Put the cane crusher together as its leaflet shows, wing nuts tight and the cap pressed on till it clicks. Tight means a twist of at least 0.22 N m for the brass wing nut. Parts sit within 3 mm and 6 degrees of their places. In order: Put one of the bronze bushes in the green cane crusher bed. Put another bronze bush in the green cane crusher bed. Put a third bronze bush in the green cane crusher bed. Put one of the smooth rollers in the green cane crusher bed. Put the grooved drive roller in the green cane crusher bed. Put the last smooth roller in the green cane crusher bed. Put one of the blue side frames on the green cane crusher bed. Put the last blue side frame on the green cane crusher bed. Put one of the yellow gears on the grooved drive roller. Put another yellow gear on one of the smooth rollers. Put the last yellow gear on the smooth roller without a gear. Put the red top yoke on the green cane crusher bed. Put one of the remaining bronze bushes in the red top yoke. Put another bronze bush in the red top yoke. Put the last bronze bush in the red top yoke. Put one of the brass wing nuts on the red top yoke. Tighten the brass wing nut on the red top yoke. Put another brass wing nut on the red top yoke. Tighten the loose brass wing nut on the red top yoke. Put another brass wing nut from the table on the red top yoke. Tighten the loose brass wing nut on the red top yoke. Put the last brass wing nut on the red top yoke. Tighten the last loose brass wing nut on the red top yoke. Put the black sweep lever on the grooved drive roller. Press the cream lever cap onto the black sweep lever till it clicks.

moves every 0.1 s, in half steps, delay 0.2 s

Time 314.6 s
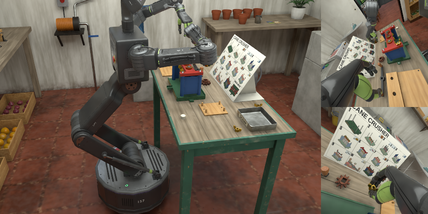C530 R566658656500600499600500504012t516532624i523558625m506559625r490543556l478542551e555615579 L538639730500600500445500584045t515483624i524423625m506423625r490460566l479461559e462620768

R445464584501488502500e483450583
R447462582502488499500e481464582
R451470574502488499500e482480576
R466494548t500510497
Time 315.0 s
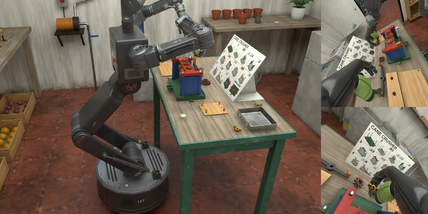C530 R554651675500600499599500513012t516532624i523559625m506560626r490543556l478542551e552604598 L538639730500600500445500584045t515483624i524423625m506423625r490460566l479461559e462620768

R483516520503496500500
R494516505
hold
Ri500496499
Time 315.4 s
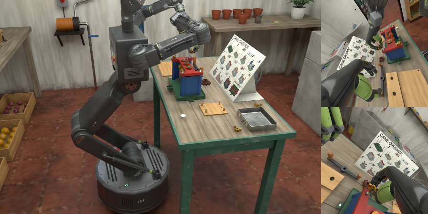C530 R549652682500600500599500517012t515532624i523559625m506560626r490543556l478542551e550605604 L538639730500600500445500584045t515483624i524423625m506423625r490460566l479461559e462620768

R499498498
R496500498
R488504494
R481508492
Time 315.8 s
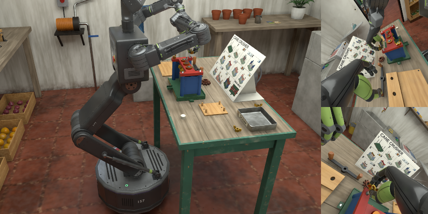C530 R549652682500600500599500517012t515532624i524559625m506560626r490543556l478542551e550605605 L538639730500600500445500584045t515483624i524423625m506423625r490460566l479461559e462620768

R486506491
R494502495
R498504497
R499510498
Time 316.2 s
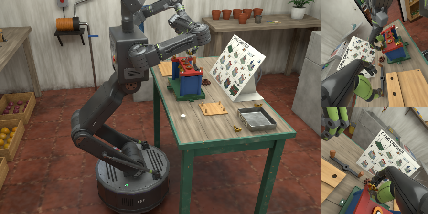C530 R546654681500600500599500517012t515532624i524559625m506560626r490543556l478542551e551606605 L538639730500600500445500584045t515483624i524423625m506423625r490460566l479461559e462620768

R499512498
R498508497
R498504497
hold
